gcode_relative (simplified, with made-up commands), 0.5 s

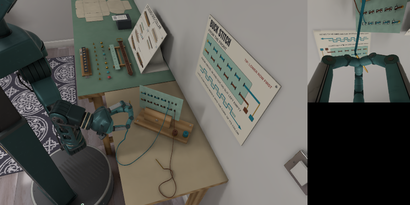R 189 -408 279, 92 -38 -10, 38 78 50, 0, tips 0 -5 137, 10 5 137, -6 3 137. Base. Camera -194 -753 889, 56 37 -74, 59 -81 4

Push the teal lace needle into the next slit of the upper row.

G91 G1 X100.4 Y-60.1 Z-77.2 A4.7 B15.7 C-0.9 S4.8
